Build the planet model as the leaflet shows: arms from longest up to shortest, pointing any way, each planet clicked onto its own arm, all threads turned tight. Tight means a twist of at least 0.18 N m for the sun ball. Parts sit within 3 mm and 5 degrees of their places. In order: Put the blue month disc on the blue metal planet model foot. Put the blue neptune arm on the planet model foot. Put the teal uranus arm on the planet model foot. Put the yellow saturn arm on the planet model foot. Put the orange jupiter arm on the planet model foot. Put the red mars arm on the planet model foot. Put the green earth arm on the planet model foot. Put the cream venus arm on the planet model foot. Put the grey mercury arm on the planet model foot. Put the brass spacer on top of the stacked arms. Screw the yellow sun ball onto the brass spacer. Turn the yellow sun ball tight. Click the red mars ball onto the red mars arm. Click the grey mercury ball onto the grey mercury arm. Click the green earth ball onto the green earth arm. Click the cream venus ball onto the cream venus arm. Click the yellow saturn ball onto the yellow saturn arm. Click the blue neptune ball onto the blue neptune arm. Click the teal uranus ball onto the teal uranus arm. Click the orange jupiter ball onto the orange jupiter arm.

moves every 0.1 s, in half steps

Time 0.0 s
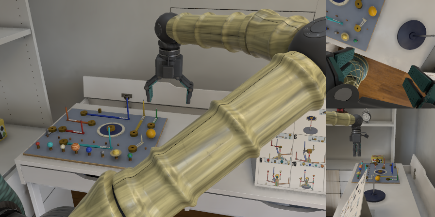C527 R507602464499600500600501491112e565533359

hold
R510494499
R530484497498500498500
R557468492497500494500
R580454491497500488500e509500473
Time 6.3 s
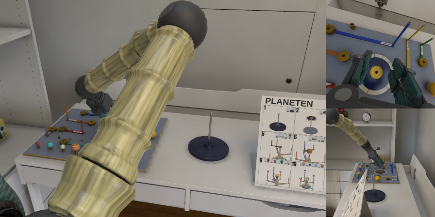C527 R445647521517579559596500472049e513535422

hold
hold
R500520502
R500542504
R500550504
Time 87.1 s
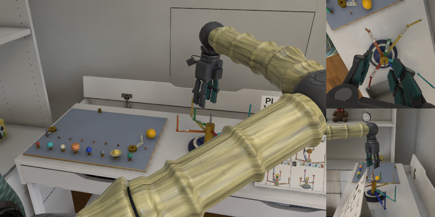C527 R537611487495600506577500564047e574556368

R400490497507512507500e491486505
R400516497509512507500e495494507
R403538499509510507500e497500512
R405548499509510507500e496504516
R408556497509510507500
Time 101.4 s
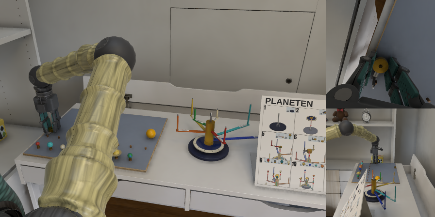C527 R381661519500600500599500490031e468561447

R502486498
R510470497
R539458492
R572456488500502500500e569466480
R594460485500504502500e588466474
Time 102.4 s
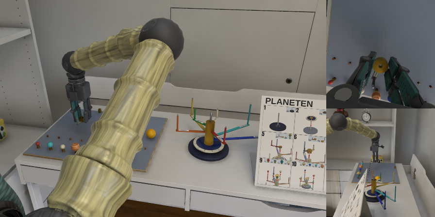C527 R418644513500600501599500483031e500547434

R607470482498508500500e582482455
R607470482498508500500e578484455
R605470484500508498500e574486452
R605470482500508498500e572488450
R607470482498506500500e570490448
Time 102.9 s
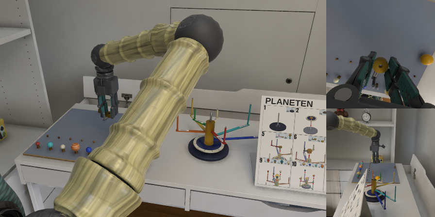C527 R450636508500600501597500475031e523542421

R607470482498506500500e568492447
R605472482500508500500e564496447
R605472482500508498500e563498445
R605470484498506498500e558500446
R605470484498506500500e555502446
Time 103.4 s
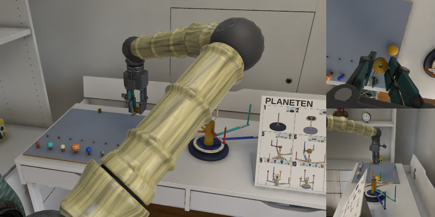C527 R479628503500600500595500469031e541542406

R605472484500508500500e553504444
R605470482500508498500e551504445
R603468482500508498500e546504447
R603470484500508498500e544508449
R605474484498506500500e542512450
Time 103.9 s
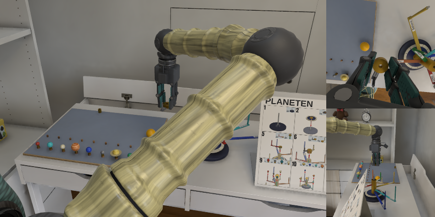C527 R508620499500600501593500462031e555544391

R605474482498506500500e538512452
R605476482500508498500e536512452
R607478482500508498500e534514454
R607482484e531516459
R601492483500504498500e528520465
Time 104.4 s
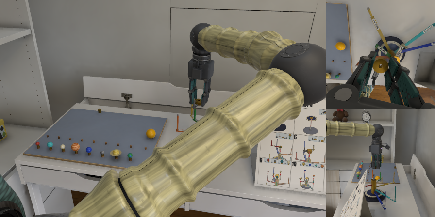C527 R535616494499600500591501458031e566548378

R576504489
R545514491
R518512498
hold
hold
hold
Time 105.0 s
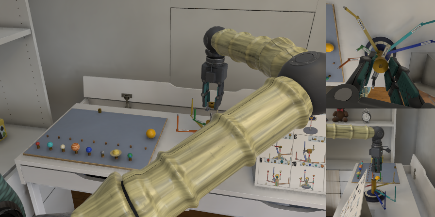C527 R547618493500600500590500456031e569551374

hold
hold
R496496500
hold
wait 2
R497500488496500498500
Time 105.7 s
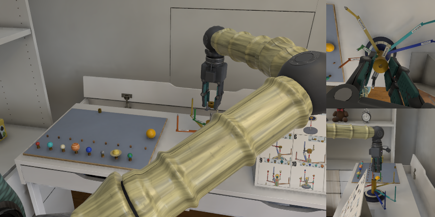C527 R547618492500600501590500456031e569551374

R495504475495500493500
R495510475495500491500
R496516483497500492500
R497518494
R496518498498500498500
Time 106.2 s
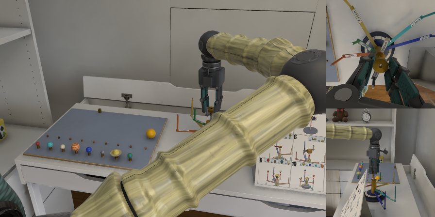C527 R546621488506600497590493457031e569550373

R498514500
R496512500e504510502
R496510500
R496512500502500502500
R498512500505500509500
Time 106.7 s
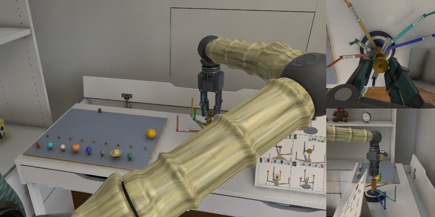C527 R546625488507600497590492457031e569551373

R500510498507500513500
R500506498505500511500
hold
hold
hold
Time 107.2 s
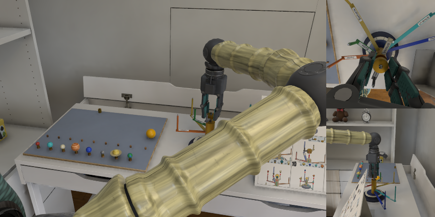C527 R546627488500600500590500456031e572554371

R498508500
R498518500
R498522500
R498520500500500500516
hold
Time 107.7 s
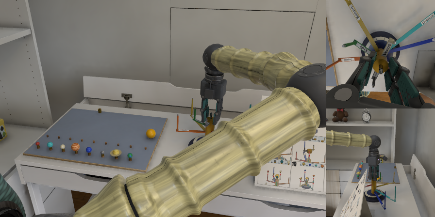C527 R546632488500600500590500456036e572555371

R498502500
hold
hold
hold
R498482500
R496462502500500500482e498492498
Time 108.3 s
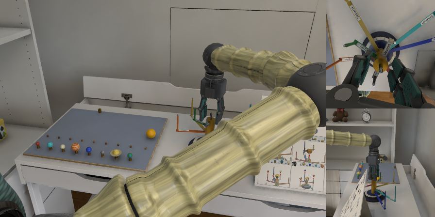C527 R546631488500600500590500456047e572555371

R483436508502498498500e492482503
R468424518502494498500e481470512
R444432534504490498500e468464531
R424456548506486497500e463466546
R411482554506484497500e459474556
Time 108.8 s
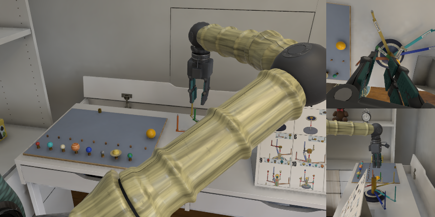C527 R532614496502600504593500464029e566547377

R409500556506486497500e457482559
R409512556508486497500e457488559
R411518554508484499500e457490559
R411524554508484499500e457496559
R413528556508486499500e457502559
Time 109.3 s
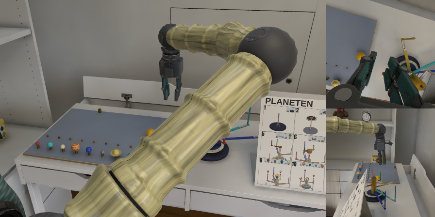C527 R508619511503599511598500478029e553544393

R413530554508486499500e455504559
R413530554508484499500e455506557
R411532554510484499500e453508557
R413532554510486501500e451510557
R413532554508486501500e449514557
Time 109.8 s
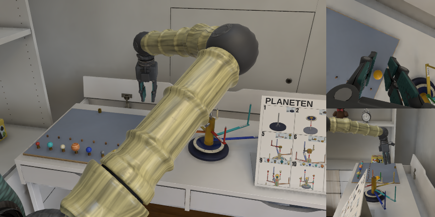C527 R484627526501598518600500492029e540545410

R413532554508484499500e445516556
R413532554510484499500e445518554
R413532554510486501500e446522552
R415530555510486501500e442524554
R415532557510484501500e440526551
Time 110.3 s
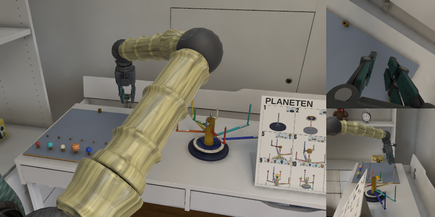C527 R463635539499597524600500504029e524551425

R413532556510484501500e438530551
R413532554508486501500e438532545
R413532554508486501500e434534545
R415532555510486501500e435536543
R415530555510486501500e433540541
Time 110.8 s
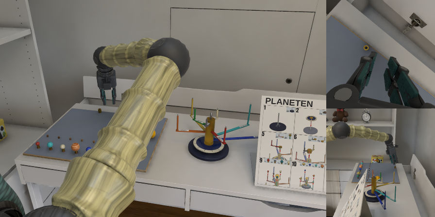C527 R436645556494595531598500520029e505560438

R420528551508488501500e431540538
R437524541e442534530
R456516529504498502500
R480506514
hold
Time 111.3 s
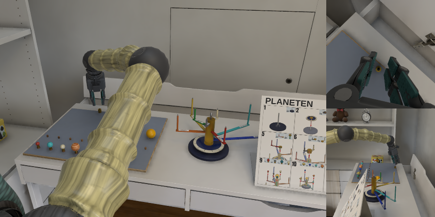C527 R424650563491594533597500524029e491568445

R502498500
hold
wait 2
R502498500
R502500500
R502500500
